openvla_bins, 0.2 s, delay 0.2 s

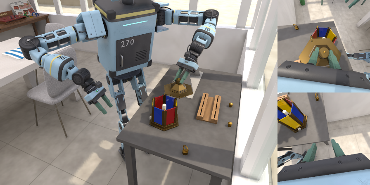R -164 83 1035, 58 78 25, -38 53 -76, 50. L 229 -70 1133, -48 88 6, -64 -39 66, 31. Base. Camera 806, -4 -83 -55

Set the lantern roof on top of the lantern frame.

128 128 128 128 128 128 115 126 128 128 128 128 128 46 128 128 128
